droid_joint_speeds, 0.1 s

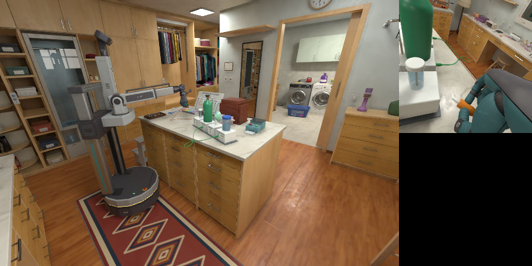R joints -17 95 163 -39 -99 123, 710 74 1060, 31 -4 -95, -24 -97 -4, 0, tips 18 36 104, 19 58 103, 7 32 72, -8 28 66, -17 30 58. Torso joints 688. Base. Camera 686 -1610 1475, 7 92 -39, 100 -9 -3

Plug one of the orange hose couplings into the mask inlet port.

[0.35, 0.08, -0.094, 0.01, 0.44, -0.55, 1.00, 0.000, 0.000, 0.000, 0.000, 0.009, 0.009, 0.000, -0.001, -0.014, -0.010, 0.003, -0.007, -0.004, 0.007, -0.012, 0.000, 0.000, 0.000, 0.00]
